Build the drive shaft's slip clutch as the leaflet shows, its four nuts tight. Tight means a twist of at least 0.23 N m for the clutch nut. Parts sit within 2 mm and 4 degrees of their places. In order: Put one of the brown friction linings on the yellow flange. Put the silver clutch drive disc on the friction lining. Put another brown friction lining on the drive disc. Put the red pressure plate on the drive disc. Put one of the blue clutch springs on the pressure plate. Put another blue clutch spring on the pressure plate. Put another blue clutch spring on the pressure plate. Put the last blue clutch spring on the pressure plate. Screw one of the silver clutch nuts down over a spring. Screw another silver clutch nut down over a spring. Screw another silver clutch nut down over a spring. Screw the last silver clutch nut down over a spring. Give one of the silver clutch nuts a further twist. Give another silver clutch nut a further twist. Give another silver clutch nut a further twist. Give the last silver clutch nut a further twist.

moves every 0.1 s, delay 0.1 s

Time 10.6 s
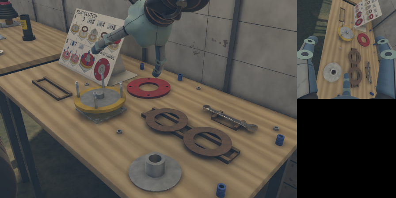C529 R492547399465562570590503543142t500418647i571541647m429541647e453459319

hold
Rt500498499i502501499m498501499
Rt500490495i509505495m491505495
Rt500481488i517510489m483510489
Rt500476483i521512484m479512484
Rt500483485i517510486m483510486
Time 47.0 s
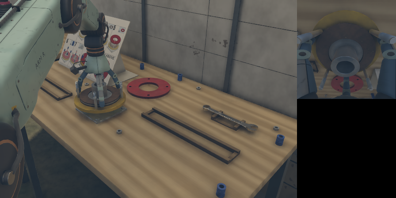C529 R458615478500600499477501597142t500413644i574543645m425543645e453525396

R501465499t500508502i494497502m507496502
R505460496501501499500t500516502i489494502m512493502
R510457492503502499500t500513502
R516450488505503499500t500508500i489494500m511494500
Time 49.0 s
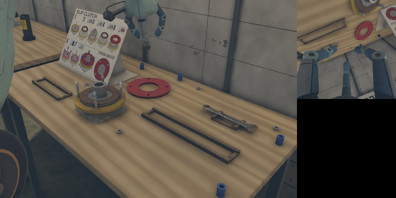C529 R502555444517590540505459591048t500465646i527515647m474515647e461467344

Rt500507499i494497498m506497498
Rt500510498i491495496m509495496
Rt500500501i501501500m499501500 B501501499
Rt500498502i507504503m493504503 B502504498
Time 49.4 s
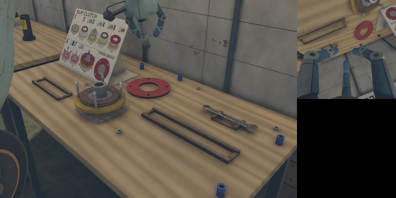C529 R502555444517590540505459591033t500471645i519511644m481511644e461467344

Rt500497502 B504507497
B505509497
Rm498501500 B506511496
B508514494
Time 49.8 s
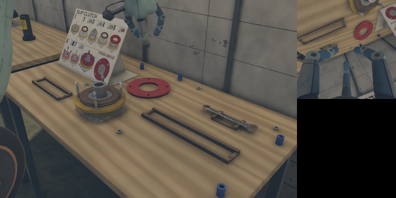C529 R501555446517590540505459591043t500470647i526515647m475515647e460467347

B510517493
B511519492
B512521491
B513523490
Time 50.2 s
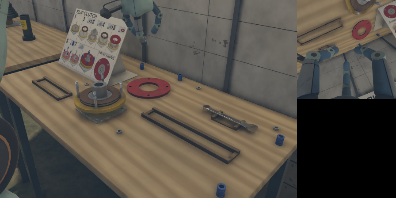C529 R499555452518590539507459591044t500470647i526515647m474515647e456467353

B514524490
B515526489
B517529488
B518531487
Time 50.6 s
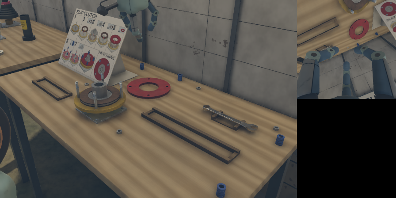C529 R497555460519590539510459591044t500470647i526515647m474515647e450467363

B519533486
B519533486
B520535485
B521535485
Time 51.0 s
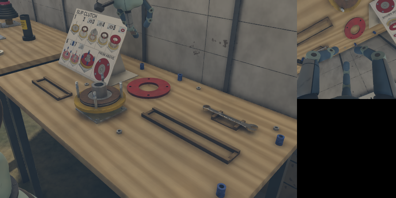C529 R493555471521590538514459590044t500470647i526515647m474515647e443467376

B522537484
B522538484
B522539484
B523539483
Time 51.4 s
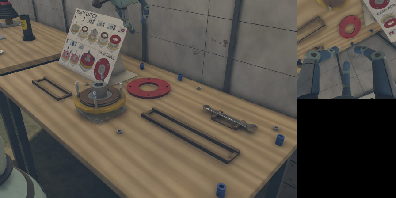C529 R490555484523590537518459589044t500470647i526515647m474515647e435467391

B523539483
B523539483
B523540483
B523540483
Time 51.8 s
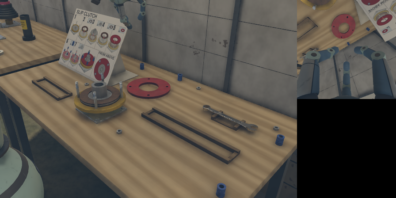C529 R488555498525590536523459588044t500470647i526515647m474515647e428467408

B523539484
B522538484
B522538484
B522537484
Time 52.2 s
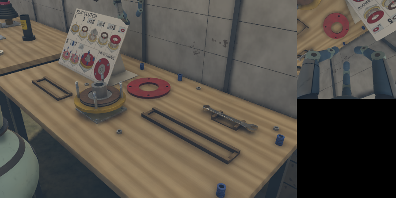C529 R486555512526590534527459587044t500470647i526515647m474515647e421467426

B521536485
B521535485
B519534486
B519533486
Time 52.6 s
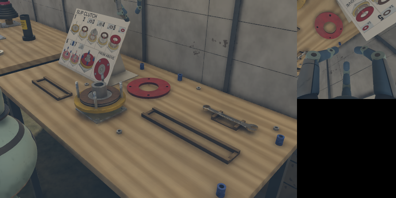C529 R485555526528590533531459586044t500470647i526515647m474515647e416467442

B518531487
B517529487
B516527488
B515526489
